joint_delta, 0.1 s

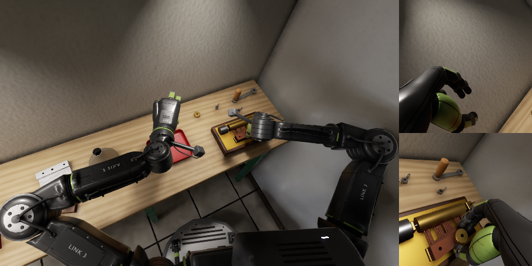R joints 116 33 -105 112 74 -96 113, 485 -149 94, 2 1 -100, 80 -60 2, 30, tips 15 24 125, 24 69 125, 6 69 125, -10 40 65, -22 40 59. L joints 114 57 -96 130 34 -64 78, 518 149 217, 64 -9 -76, -74 17 -65, 33, tips 15 -23 125, 23 -70 125, 6 -71 125, -10 -40 66, -22 -39 60. Torso joints 247. Base. Camera 111 175 799, 47 -15 -87, -12 -99 10

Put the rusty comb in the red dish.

R543395423388645437708501t500500500i500500500m500499500r500500500l500500500 L502501501500503500499500t500500500i500500500m500500500r500500500l500500500 T499 B500500500
